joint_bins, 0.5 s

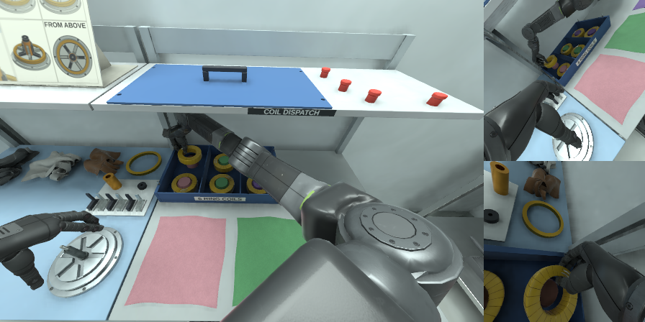R joints 70 9 -39 36 45 -65 -12, 701 -159 80, -8 -5 -100, 91 41 -10, 16, tips 15 30 125, 22 61 126, 4 62 125, -12 57 122, -27 58 109. L joints 104 70 -99 128 95 -52 -1, 371 184 203, 0 0 -100, -53 85 0, 96, tips 15 12 123, 21 -106 124, 4 -106 125, -13 -107 122, -28 -104 102. Torso joints 298. Base. Head -35 44. Camera 79 -47 591, 56 -42 -71, -58 -82 2

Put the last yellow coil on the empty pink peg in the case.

121 132 127 141 120 132 146 3 128 128 128 128 128 128 128 128 128 128 128 128 128 128 128 128 128 128 128 128 128 128 255 128 128 128 128 128 128 128 128 128 128 128 128 128 128 128 128 128 128 128 128 128
